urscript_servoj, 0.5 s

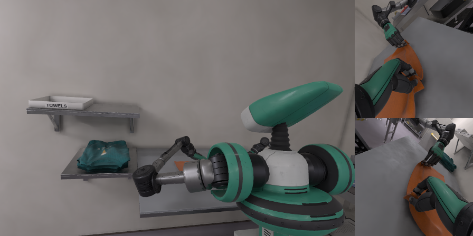R joints 63 57 -47 112 103 -75 -44, 452 -127 859, -2 8 -100, 0 100 8, 0, tips 17 44 121, 18 60 126, 4 58 125, -13 53 122, -28 55 109. L joints 61 57 -44 112 102 -75 -46, 457 131 857, 0 -9 -100, 0 100 -9, 0, tips 14 -44 122, 21 -60 126, 3 -59 125, -13 -54 121, -27 -56 109. Torso joints 162. Base. Camera -474 525 1354, 95 -23 -19, -22 -97 9
servoj([1.1062, 0.9932, -0.8229, 1.9604, 1.7970, -1.3056, -0.7732]) # right
rq_move(254) # right
set_thumb([0.017, 0.044, 0.121]) # right
set_index([0.018, 0.060, 0.126]) # right
set_middle([0.004, 0.058, 0.125]) # right
set_ring([-0.013, 0.053, 0.122]) # right
set_little([-0.028, 0.055, 0.109]) # right
servoj([1.0611, 0.9873, -0.7731, 1.9539, 1.7821, -1.3129, -0.8050]) # left
rq_move(254) # left
set_thumb([0.014, -0.044, 0.122]) # left
set_index([0.021, -0.060, 0.126]) # left
set_middle([0.003, -0.059, 0.125]) # left
set_ring([-0.013, -0.054, 0.121]) # left
set_little([-0.027, -0.056, 0.109]) # left
set_torso([0.162])
set_base([0.000, 0.000, 0.0000])

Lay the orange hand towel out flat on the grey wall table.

servoj([1.0636, 1.0010, -0.8290, 1.9985, 1.7817, -1.2527, -0.7732]) # right
rq_move(255) # right
set_thumb([0.019, 0.067, 0.109]) # right
set_index([0.019, 0.040, 0.118]) # right
set_middle([0.004, 0.051, 0.121]) # right
set_ring([-0.013, 0.054, 0.122]) # right
servoj([1.0379, 1.0012, -0.8040, 1.9841, 1.7771, -1.2491, -0.8081]) # left
rq_move(255) # left
set_thumb([0.019, -0.069, 0.109]) # left
set_index([0.020, -0.041, 0.118]) # left
set_middle([0.004, -0.050, 0.121]) # left
set_base([0.000, 0.000, 0.0001])
